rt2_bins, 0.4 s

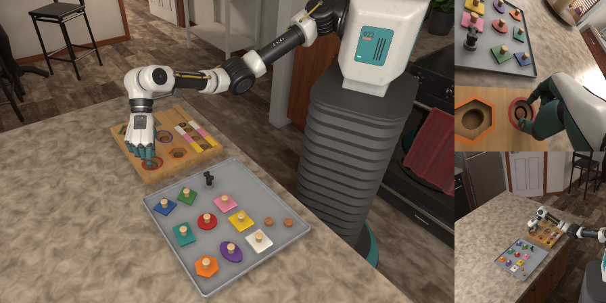R 599 -452 49, 0 0 -100, 84 54 0, 17, tips 15 23 124, 15 68 125, 7 44 65, -10 42 58, -22 40 53. Base. Camera 1086 105 662, -66 -40 -64, -51 86 -1

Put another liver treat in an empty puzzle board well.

0 128 178 144 128 128 145 209 128 129 128 128 128 128 128 128 133 128 128 132 129 127 131 128 128 128
